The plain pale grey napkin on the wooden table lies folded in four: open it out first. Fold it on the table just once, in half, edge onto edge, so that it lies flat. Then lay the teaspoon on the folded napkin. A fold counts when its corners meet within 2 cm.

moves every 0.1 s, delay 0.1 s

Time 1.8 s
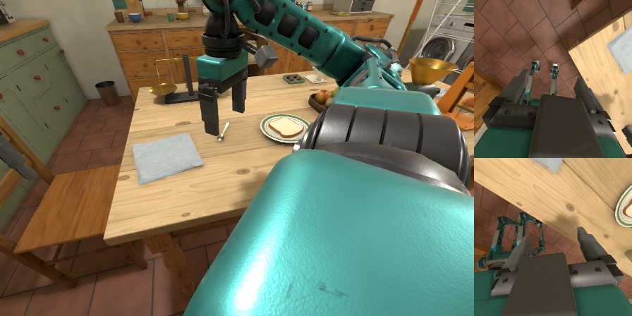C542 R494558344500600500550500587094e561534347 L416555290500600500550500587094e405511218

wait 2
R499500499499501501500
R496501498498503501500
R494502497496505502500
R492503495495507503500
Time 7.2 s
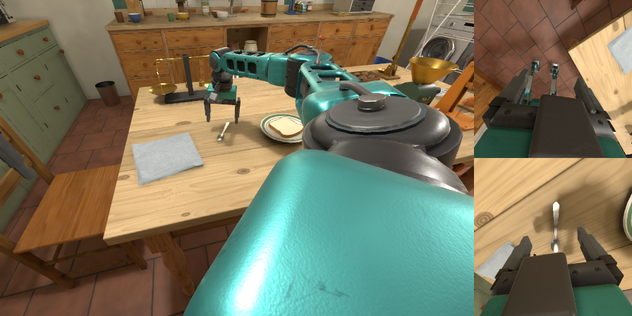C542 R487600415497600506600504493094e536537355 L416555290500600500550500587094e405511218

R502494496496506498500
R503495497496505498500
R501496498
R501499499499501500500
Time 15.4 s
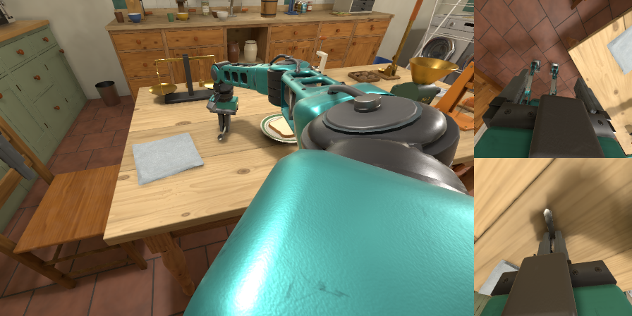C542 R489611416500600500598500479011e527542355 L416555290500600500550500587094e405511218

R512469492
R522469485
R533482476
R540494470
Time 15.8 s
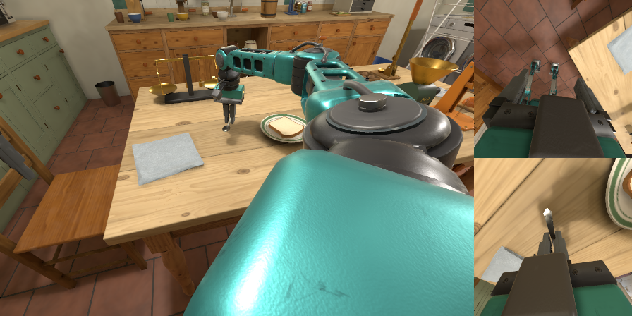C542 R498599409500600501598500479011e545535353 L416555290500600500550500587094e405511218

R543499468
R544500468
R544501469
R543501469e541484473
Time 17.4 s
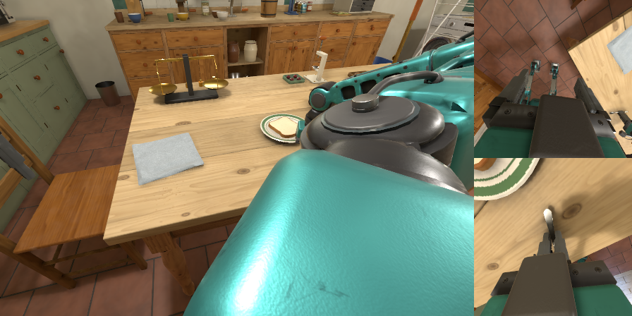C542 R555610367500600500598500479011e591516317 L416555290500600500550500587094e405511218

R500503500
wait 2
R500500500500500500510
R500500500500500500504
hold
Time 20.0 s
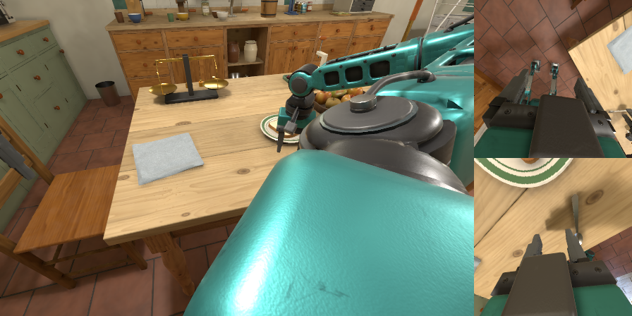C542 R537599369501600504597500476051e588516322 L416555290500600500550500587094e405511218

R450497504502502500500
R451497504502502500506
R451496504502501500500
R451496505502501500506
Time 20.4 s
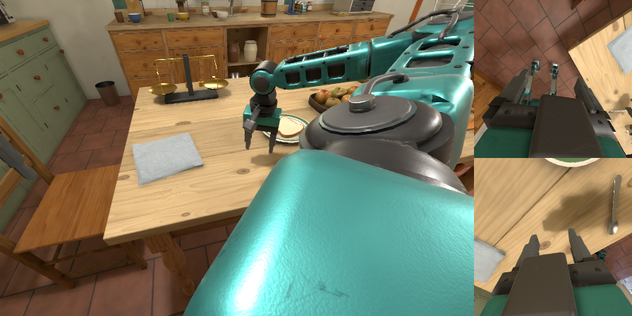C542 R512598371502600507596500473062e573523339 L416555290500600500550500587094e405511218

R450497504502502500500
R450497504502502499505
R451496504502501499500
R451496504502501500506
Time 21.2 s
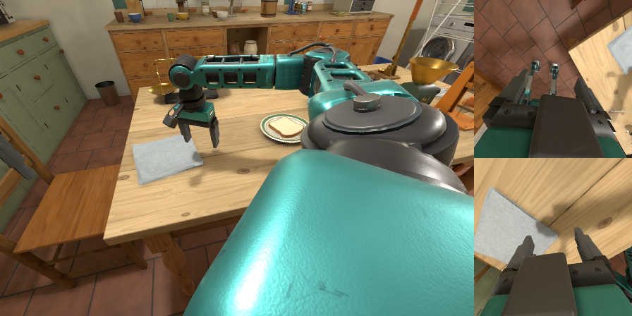C542 R471595375505599513595499470085e540537354 L416555290500600500550500587094e405511218

R451497504502501499500
R454501504502501500503
R462512503503501500500
R473519503503501500500
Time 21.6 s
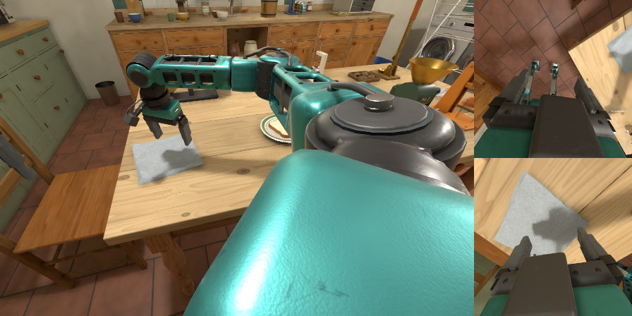C542 R447595377506599516594500467094e514540354 L416555290500600500550500587094e405511218

R488518502
R498513501
hold
hold
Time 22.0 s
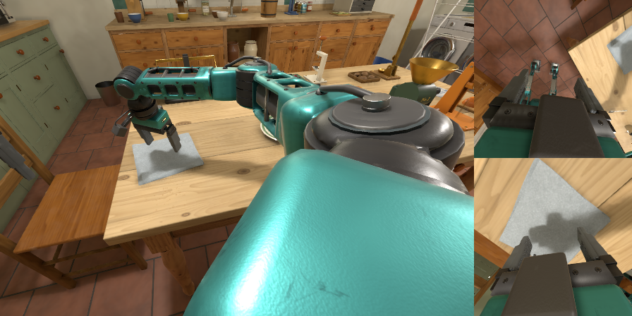C542 R442602377507598518594500466094e510542353 L416555290500600500550500587094e405511218

R500500500
hold
R500503500
R500511500
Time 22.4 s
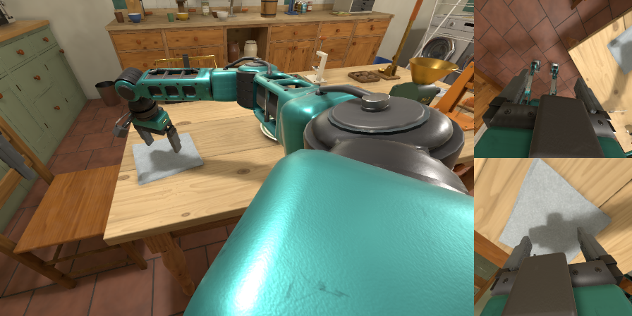C542 R442602377506598518594500466094e510542353 L416555290500600500550500587094e405511218

R500517500
R500518500
R500515500
R500512500
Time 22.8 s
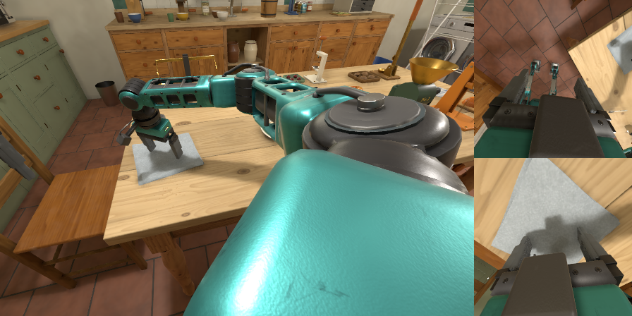C542 R442609377506598518594500466094e510545352 L416555290500600500550500587094e405511218

R500508500
hold
hold
hold
R500501500
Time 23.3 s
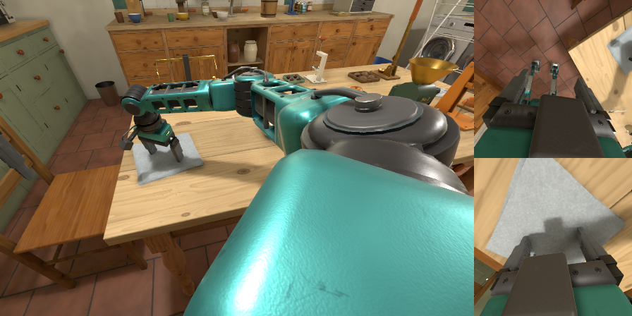C542 R442611377506598518594500466094e509546352 L416555290500600500550500587094e405511218

hold
R500501500
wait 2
R500501505500493500500
R500501509500486500500
R500501512500483500500
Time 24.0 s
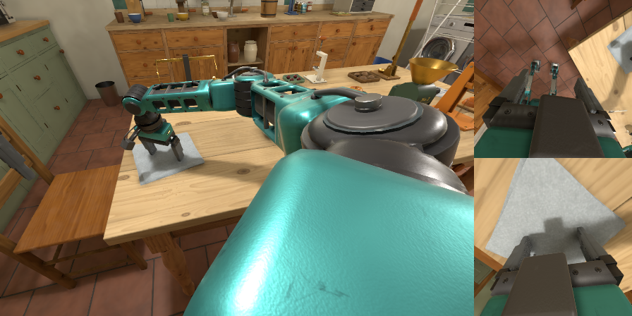C542 R442612379505598518596500473094e509546352 L416555290500600500550500587094e405511218

R499501512501482500500
R499501511501481500500
R498501511500481500500e503496501
R498501511500482500500
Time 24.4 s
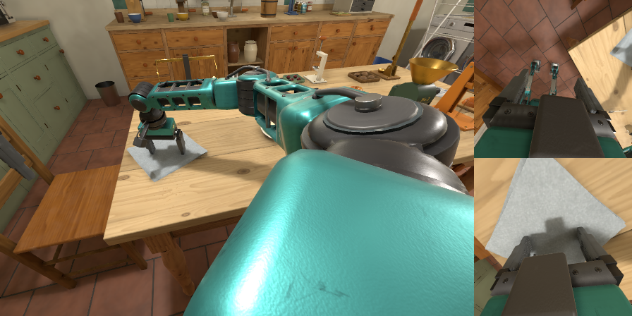C542 R441611384499598519600500505094e511545353 L416555290500600500550500587094e405511218

R498501511500482500500
R497501510500482501500
R496501509500482501500
R496501509501482500500
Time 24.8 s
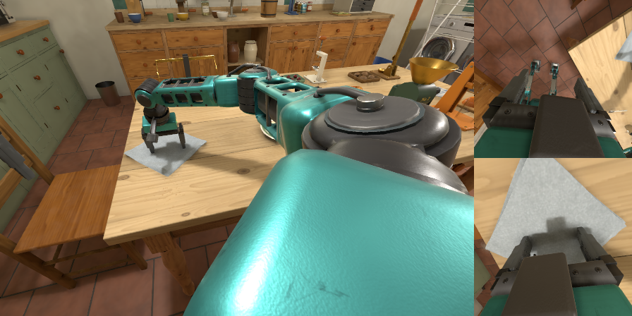C542 R440611388494598518596500529094e511545353 L416555290500600500550500587094e405511218

R495501509501482500500
R494501509500482500500
R493501508500482500500
R493501508500482500500
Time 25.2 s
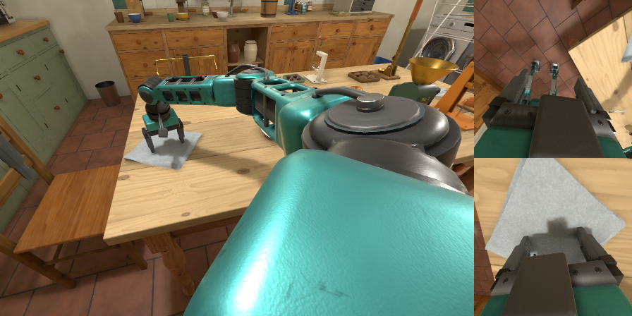C542 R438611392490598515582500557094e509545352 L416555290500600500550500587094e405511218

R493501508500482501500
R493501507500482501500
R493501507501482500500
R492501507500482500500
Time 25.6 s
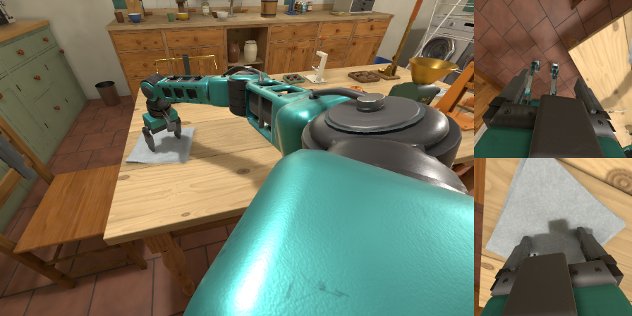C542 R435611395485598512563500578094e505546351 L416555290500600500550500587094e405511218

R493501506500484500500
R495501503500490500500
hold
hold
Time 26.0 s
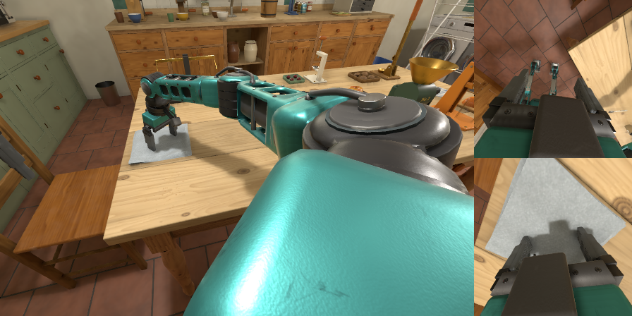C542 R433611397484598509550500587094e501546350 L416555290500600500550500587094e405511218

hold
hold
R500493499499505500490
R499485497498509499490
R494481490498512498477e497488501
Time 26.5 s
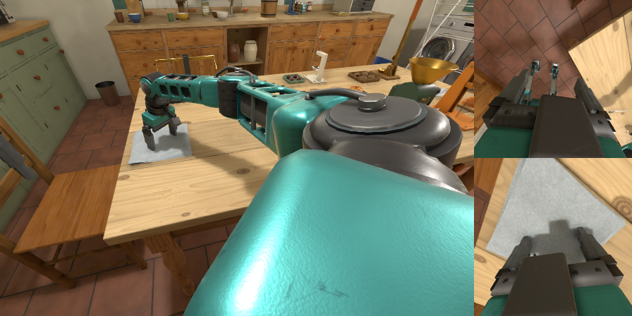C542 R433609397485598509555501584090e501545350 L416555290500600500550500587094e405511218

R490482482497515498472
R487485477497517498500
R485488473497517497476
R484488471496516497500
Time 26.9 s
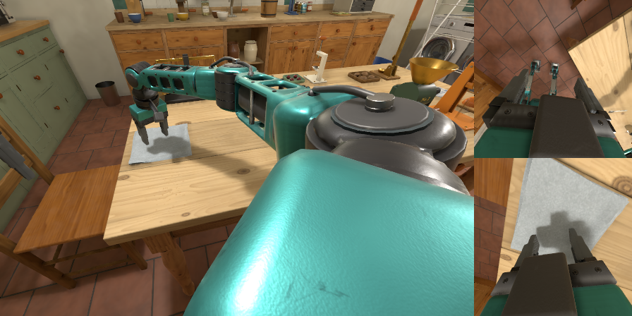C542 R428602388490599508573502569054e498541349 L416555290500600500550500587094e405511218

R485489471496516498479
R485490472496516498500
R485492473496516497487
R488500478497517497500
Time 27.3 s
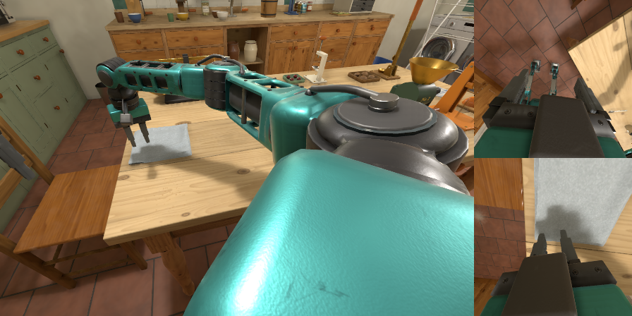C542 R421597375496600504587502549024e491540347 L416555290500600500550500587094e405511218

R492508484497516498500
R496514491497513498500
R499515496498509498500
R500509499499505499500
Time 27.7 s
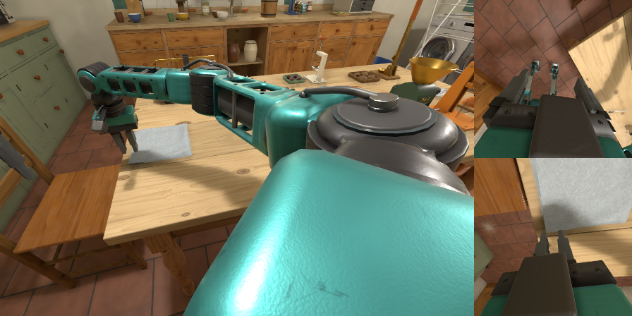C542 R418601369500600500596500528022e487542344 L416555290500600500550500587094e405511218

hold
R500500500
hold
R500502500
R500508500
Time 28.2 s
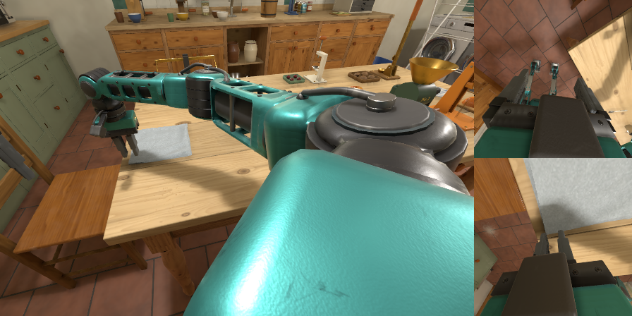C542 R418603369500600500597500526022e487543343 L416555290500600500550500587094e405511218

R500515500e501503498
R500517500
R500515500
R500513500
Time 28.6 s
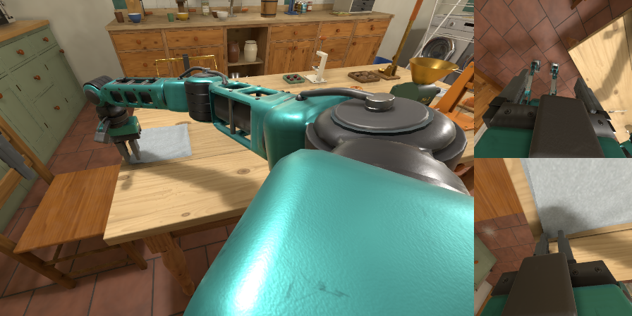C542 R418609369500600500597500526022e486545342 L416555290500600500550500587094e405511218

R500510500
R500505500
hold
hold
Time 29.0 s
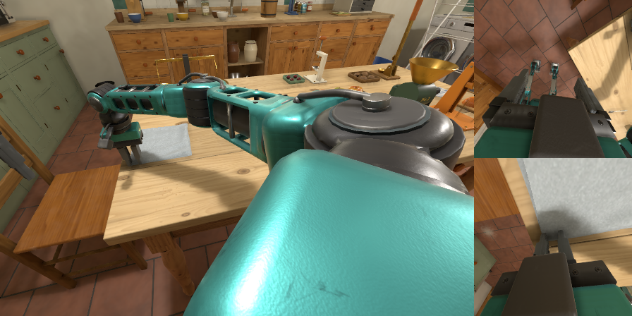C542 R418612369500600500597500526022e485546342 L416555290500600500550500587094e405511218

R501501500500500500492
hold
hold
hold
R500501500500500500495
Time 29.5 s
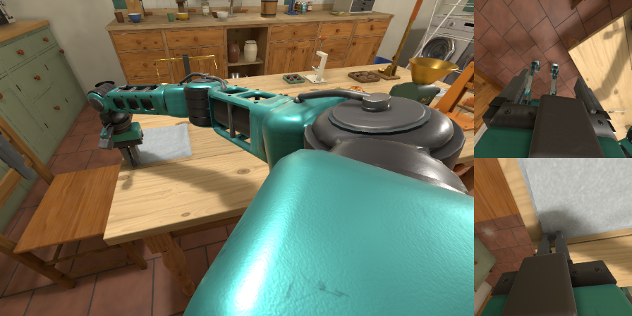C542 R418612369500600500597500526014e486546342 L416555290500600500550500587094e405511218

hold
hold
hold
R500501500500500500495
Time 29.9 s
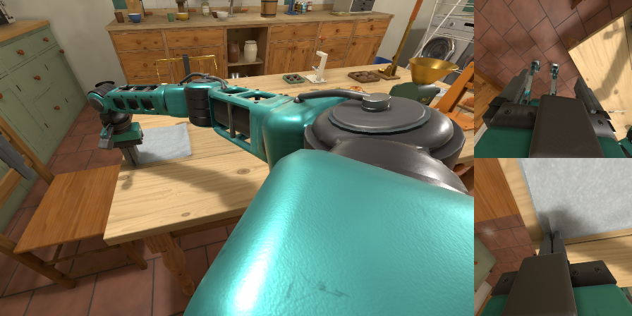C542 R418612369500600500597500526008e486546342 L416555290500600500550500587094e405511218

hold
hold
hold
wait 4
R501500500
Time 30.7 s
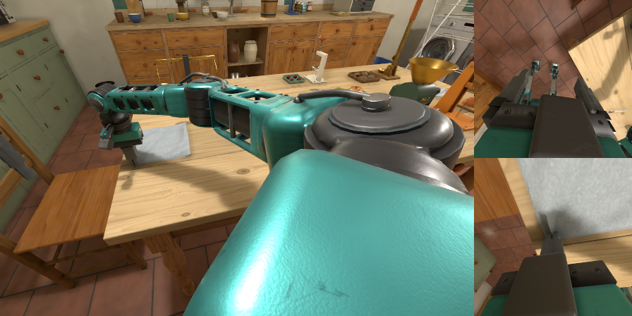C542 R418612369500600500597500526002e486546342 L416555290500600500550500587094e405511218

R503496501
R505491501
R507485502
R509482503
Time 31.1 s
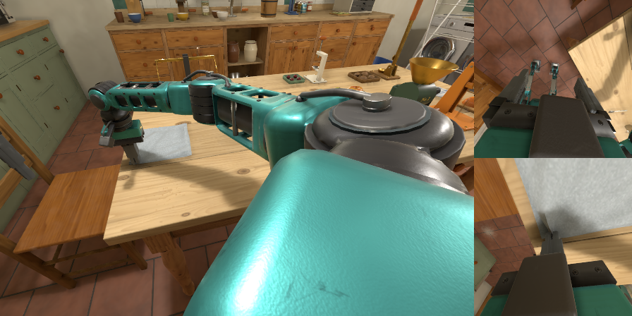C542 R420608370500600500597500526002e489545345 L416555290500600500550500587094e405511218

R509485502
R507490501
R504495501
hold
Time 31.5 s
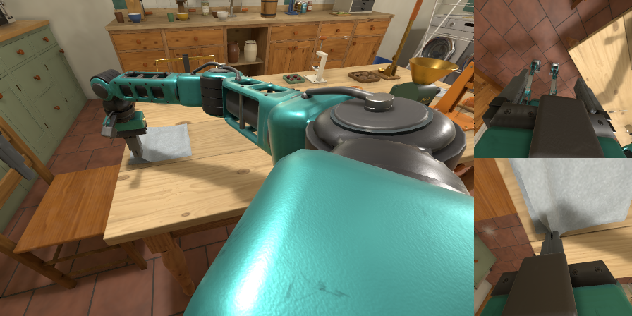C542 R424603370500600500597500526002e493543347 L416555290500600500550500587094e405511218

hold
hold
R501492501
R503483501
R511473503
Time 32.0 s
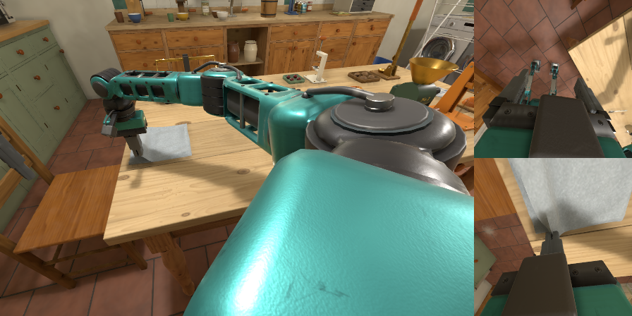C542 R424601371500600500597500526002e494541348 L416555290500600500550500587094e405511218

R521467505
R529465508e529484513
R533467508e531484512
R536472509e533487510
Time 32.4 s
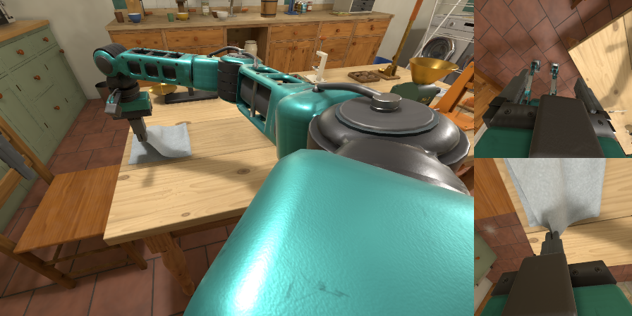C542 R432588373499600501597500526002e503537352 L416555290500600500550500587094e405511218

R539476511
R542481511
R544485511
R545491512
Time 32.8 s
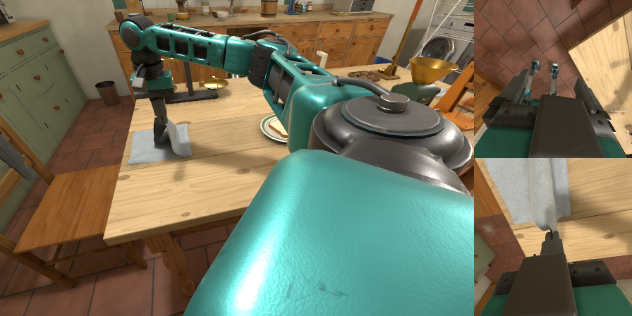C542 R452576378499600500597501526002e524532356 L416555290500600500550500587094e405511218

R546496513
R546502512
R546508512
R544514512
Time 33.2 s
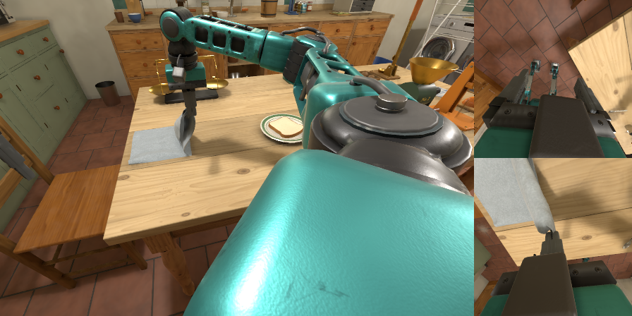C542 R470575383499600500597500526002e538531355 L416555290500600500550500587094e405511218

R542518512
R540523510
R537528510
R532532509
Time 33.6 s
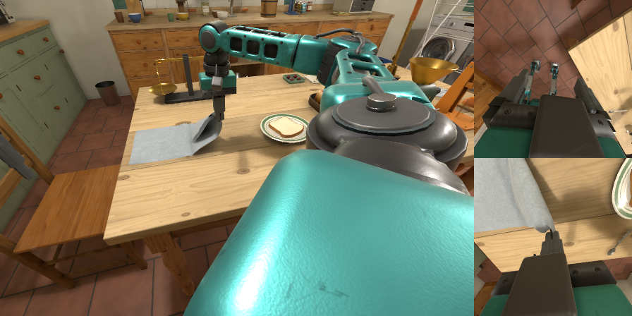C542 R491585388500600500597500526002e556530350 L416555290500600500550500587094e405511218

R528533508
R522531506
R516528504
R512526503
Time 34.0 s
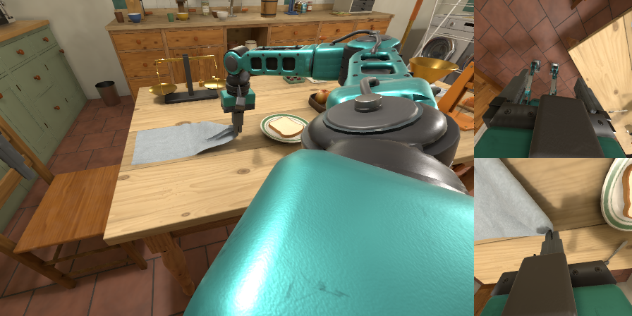C542 R502599391500600500597500526002e560530347 L416555290500600500550500587094e405511218

R511525503
R508521502
R505515501500500500513
R502507501
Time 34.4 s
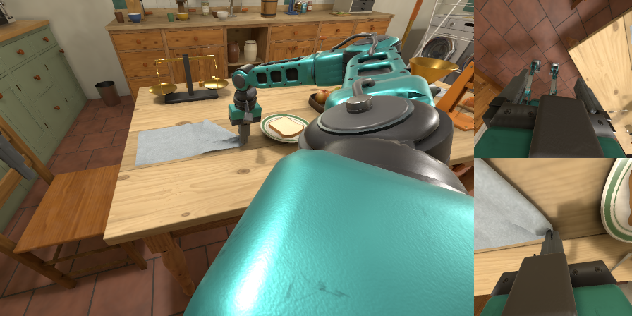C542 R507609392500600500597500526002e560531347 L416555290500600500550500587094e405511218

hold
hold
R500500499500500500515
hold
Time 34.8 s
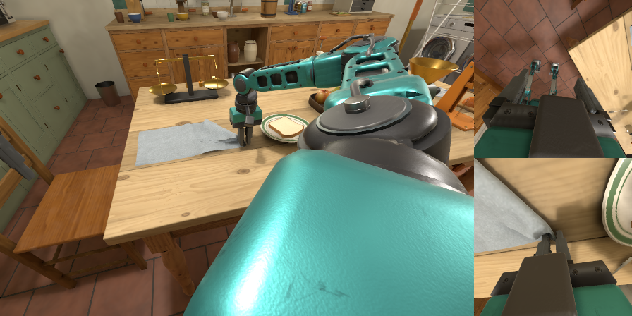C542 R507610392500600500597500526015e560531348 L416555290500600500550500587094e405511218

hold
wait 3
R500500501
R503503501
R506505502
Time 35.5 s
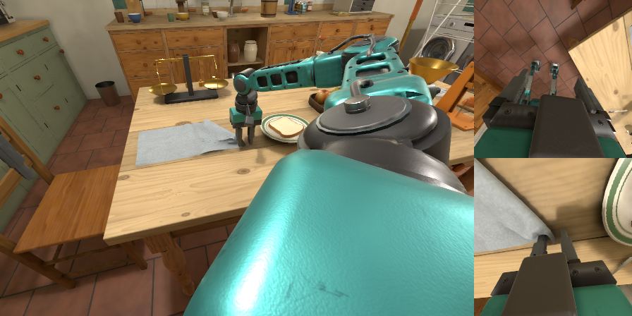C542 R507610392500600500597500526030e560531348 L416555290500600500550500587094e405511218

R510504503
R512502503
R510502503
R506504502
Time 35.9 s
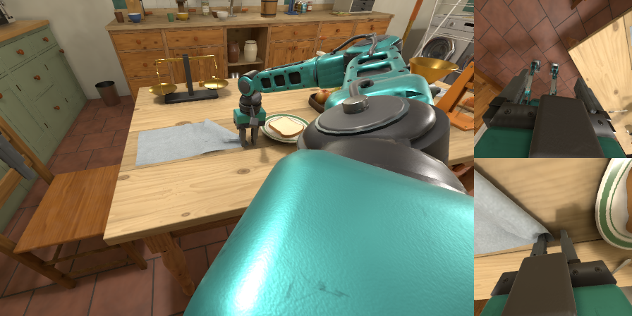C542 R512612394500600500597500526030e562530347 L416555290500600500550500587094e405511218

hold
hold
hold
hold
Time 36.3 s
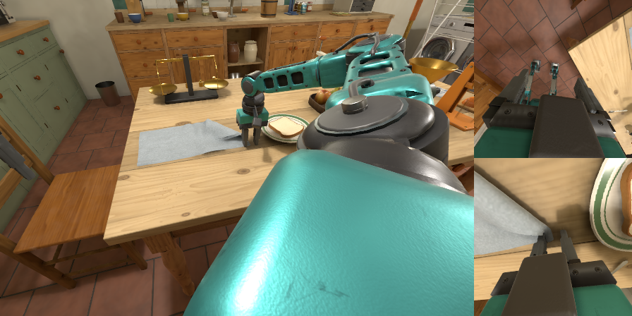C542 R512612394499600500597501526031e562530347 L416555290500600500550500587094e405511218

R500495500500497499500
R497486500500494499497
R485477499500491500500
R472473499500488500496
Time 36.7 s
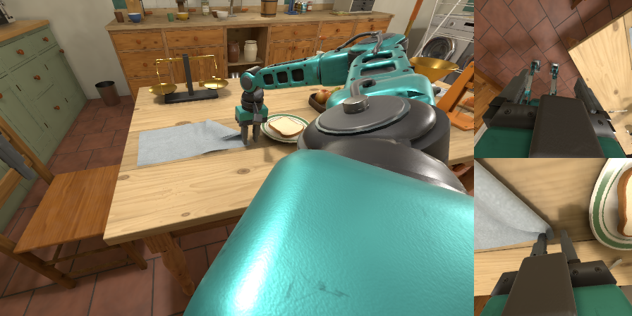C542 R510606394500600500594500534028e562530347 L416555290500600500550500587094e405511218

R462476500500486499500
R457481500500486499500
R454482500500486500500
R454482499500486500497e466503512
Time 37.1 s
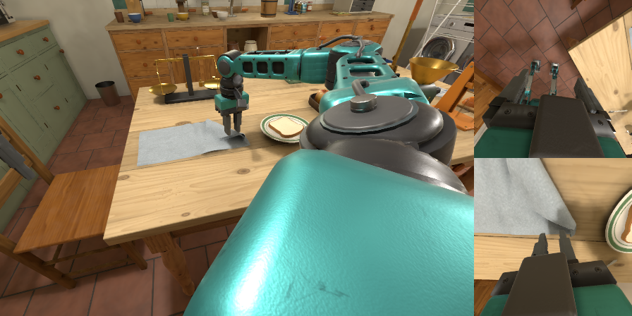C542 R491597394500600500585500553026e551533351 L416555290500600500550500587094e405511218

R455483499500486500500
R456484500500486500500
R461495499500485500500
R469507500500485501500
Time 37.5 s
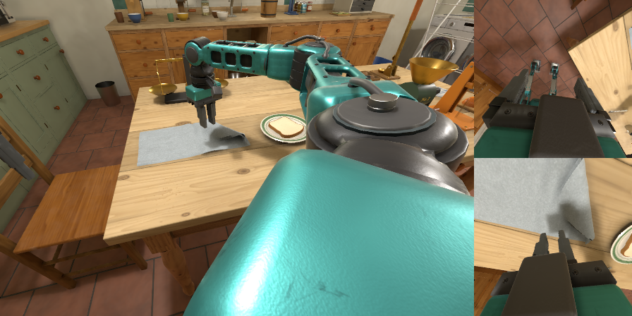C542 R474591394500600500573500569023e538534355 L416555290500600500550500587094e405511218

R483513500500489501500
R494514500501494500500
R499509500501497500500
hold
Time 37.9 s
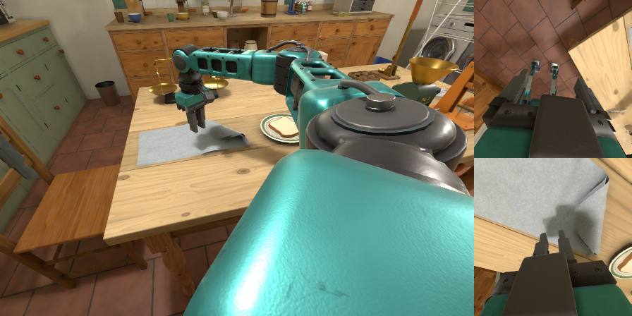C542 R467596393500600500562500579023e530536355 L416555290500600500550500587094e405511218

hold
R501500500
R501502501
R503507505500501500500
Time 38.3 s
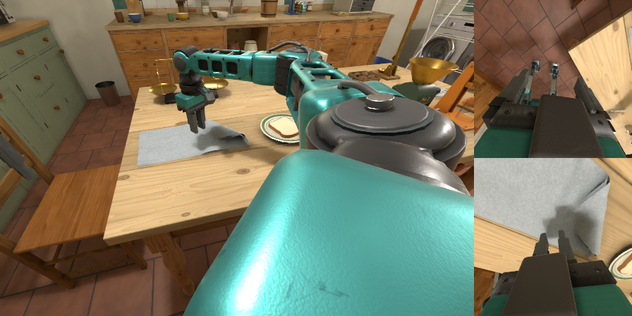C542 R468597394500600500562500579023e530536355 L416555290500600500550500587094e405511218

R507514511500503500497
R511522517500504500500
R513527520500504500500
R510524517500503500500
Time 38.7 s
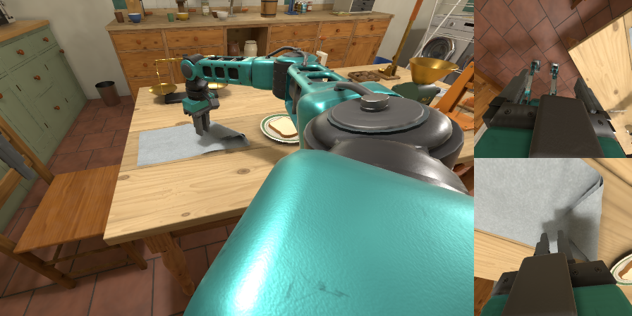C542 R472606400500600500566500575020e529539355 L416555290500600500550500587094e405511218

R506517510500502500500
R503512505
R501509502
R500506500
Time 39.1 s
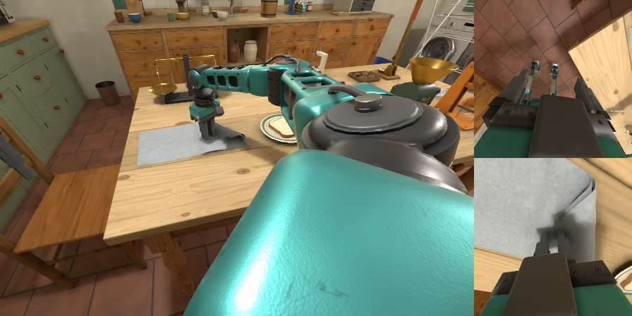C542 R474612403500600500567500574020e527542355 L416555290500600500550500587094e405511218

hold
hold
hold
R500501500500500500493
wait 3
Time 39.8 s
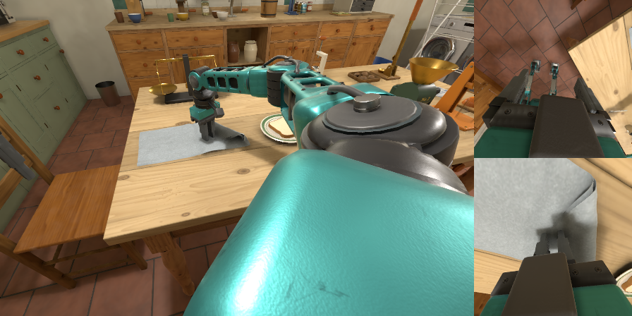C542 R474612403500600500567500574018e527542355 L416555290500600500550500587094e405511218

hold
hold
R501501500500500500495
hold
hold
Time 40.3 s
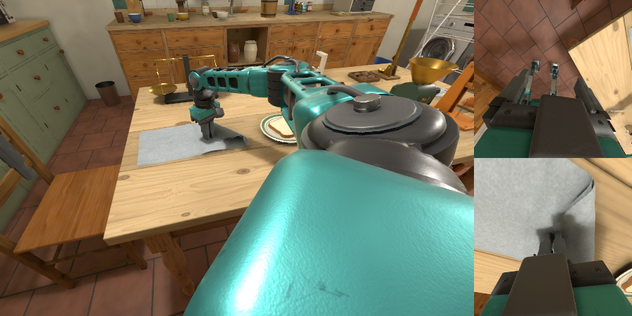C542 R474612404500600500567500574007e527542355 L416555290500600500550500587094e405511218

hold
R500501499500500500495
hold
R500501500
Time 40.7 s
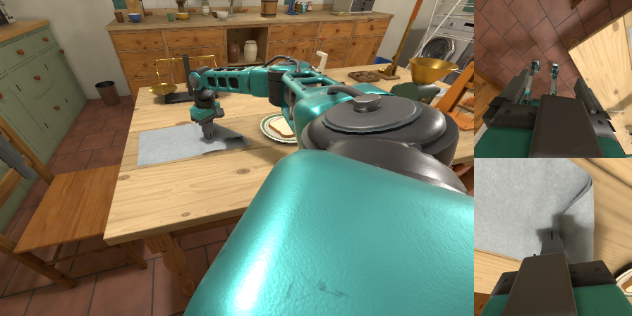C542 R474612403500600500567500574002e527542355 L416555290500600500550500587094e405511218

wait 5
R500498501
R502494502
R504488505
R506483508
